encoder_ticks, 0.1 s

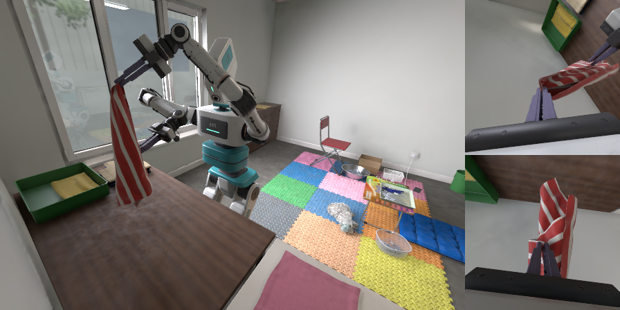R joints 118 23 -103 120 -132 87 103, 554 -53 1137, 91 -1 -42, 1 100 0, 7. L joints 126 13 -66 61 -92 82 -67, 579 -13 1418, 68 -46 -57, -48 32 -82, 3. Torso joints 348. Base. Camera 884 720 1478, -72 -56 -41, -63 78 3
3395,2308,881,3414,541,3033,3220,7,3482,2198,1295,2745,996,2978,1282,3,348,0,0,2048

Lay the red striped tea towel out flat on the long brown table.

3396,2308,881,3414,541,3033,3220,8,3482,2198,1295,2745,996,2978,1282,4,348,0,0,2048
